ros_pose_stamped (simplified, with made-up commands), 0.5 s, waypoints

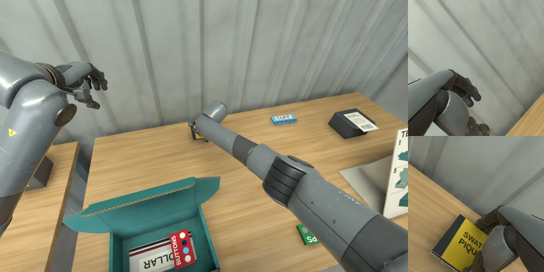R 755 -2 16, 3 0 -100, 98 21 3, 81, tips 17 -3 124, 28 95 126, 6 94 125, -17 93 121. L 566 285 336, 38 0 -93, -93 0 -38, 42, tips 16 -18 123, 26 -76 125, 6 -76 125, -15 -76 121. Base. Head 0 46. Camera 131 0 628, 69 0 -72, 0 -100 0
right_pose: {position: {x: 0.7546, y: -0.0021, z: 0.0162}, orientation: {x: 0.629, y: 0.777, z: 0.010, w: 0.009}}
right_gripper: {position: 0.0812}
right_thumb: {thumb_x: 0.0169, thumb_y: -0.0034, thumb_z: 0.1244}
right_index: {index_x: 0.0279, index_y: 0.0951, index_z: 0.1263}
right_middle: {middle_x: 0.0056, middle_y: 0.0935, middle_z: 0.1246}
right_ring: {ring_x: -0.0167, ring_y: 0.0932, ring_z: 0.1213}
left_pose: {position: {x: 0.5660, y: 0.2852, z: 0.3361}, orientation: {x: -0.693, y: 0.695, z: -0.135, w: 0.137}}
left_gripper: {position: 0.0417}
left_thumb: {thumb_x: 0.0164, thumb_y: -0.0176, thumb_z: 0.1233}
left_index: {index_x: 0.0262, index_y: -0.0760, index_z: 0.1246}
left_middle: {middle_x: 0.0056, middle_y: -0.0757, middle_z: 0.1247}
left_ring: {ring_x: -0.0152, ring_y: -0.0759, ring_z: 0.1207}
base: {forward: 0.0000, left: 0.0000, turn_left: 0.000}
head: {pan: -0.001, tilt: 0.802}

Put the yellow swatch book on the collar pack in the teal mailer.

right_pose: {position: {x: 0.7540, y: -0.0023, z: 0.0779}, orientation: {x: 0.629, y: 0.777, z: 0.011, w: 0.009}}
right_gripper: {position: 0.0663}
right_thumb: {thumb_x: 0.0169, thumb_y: 0.0149, thumb_z: 0.1262}
right_index: {index_x: 0.0275, index_y: 0.0898, index_z: 0.1272}
right_middle: {middle_x: 0.0056, middle_y: 0.0839, middle_z: 0.1239}
right_ring: {ring_x: -0.0168, ring_y: 0.0887, ring_z: 0.1218}
left_pose: {position: {x: 0.5661, y: 0.2851, z: 0.3361}, orientation: {x: -0.693, y: 0.695, z: -0.135, w: 0.137}}
left_gripper: {position: 0.0420}
left_thumb: {thumb_x: 0.0165, thumb_y: -0.0177, thumb_z: 0.1233}
left_index: {index_x: 0.0257, index_y: -0.0762, index_z: 0.1244}
left_ring: {ring_x: -0.0153, ring_y: -0.0758, ring_z: 0.1207}
